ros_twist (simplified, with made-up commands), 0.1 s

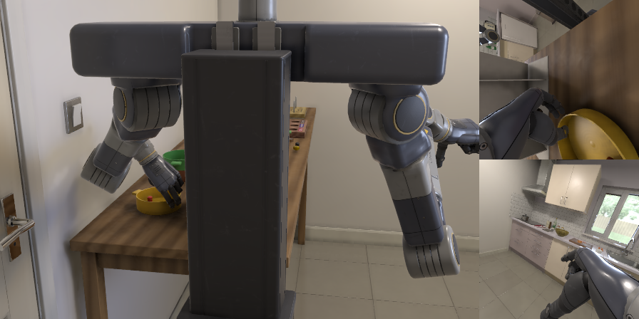R 503 -418 249, 52 -23 -82, 29 -86 43, 72, tips 15 -13 123, 15 106 124, 7 44 74, -10 40 66, -22 39 60. L 568 354 47, 54 -13 -83, 60 75 27, 22, tips 15 -28 125, 23 -66 126, 6 -65 126, -10 -40 66, -21 -39 60. Base. Camera -799 -148 596, 94 20 -28, 21 -98 0

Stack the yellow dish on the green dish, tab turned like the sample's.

right_twist: {linear: {x: 0.000, y: 0.000, z: 0.000}, angular: {x: 0.00, y: 0.00, z: 0.00}}
right_gripper: {position: 0.072}
right_thumb: {thumb_x: 0.000, thumb_y: 0.000, thumb_z: 0.000}
right_index: {index_x: 0.000, index_y: 0.000, index_z: 0.000}
right_middle: {middle_x: 0.000, middle_y: 0.000, middle_z: 0.000}
right_ring: {ring_x: 0.000, ring_y: 0.000, ring_z: 0.000}
right_little: {little_x: 0.000, little_y: 0.000, little_z: 0.000}
left_twist: {linear: {x: -0.001, y: 0.001, z: -0.053}, angular: {x: 0.00, y: 0.00, z: 0.00}}
left_gripper: {position: 0.012}
left_thumb: {thumb_x: 0.000, thumb_y: -0.013, thumb_z: 0.000}
left_index: {index_x: 0.000, index_y: 0.010, index_z: -0.001}
left_middle: {middle_x: 0.000, middle_y: 0.016, middle_z: 0.001}
left_ring: {ring_x: 0.000, ring_y: 0.000, ring_z: 0.000}
left_little: {little_x: 0.000, little_y: 0.000, little_z: 0.000}
cmd_vel: {linear: {x: 0.000, y: 0.000}, angular: {z: 0.00}}
